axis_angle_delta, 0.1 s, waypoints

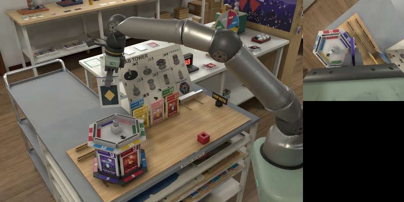R 709 -49 1216, 25 6 -97, 26 -97 1, 6. Base. Camera 389 890 1741, 14 -84 -53, -99 -15 -2

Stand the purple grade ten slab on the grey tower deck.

position: 0.3 0.8 0.0; rotation: 0.02 0.06 1.00 5.1; gripper: 0.0
base: 0.0 0.0 0.0
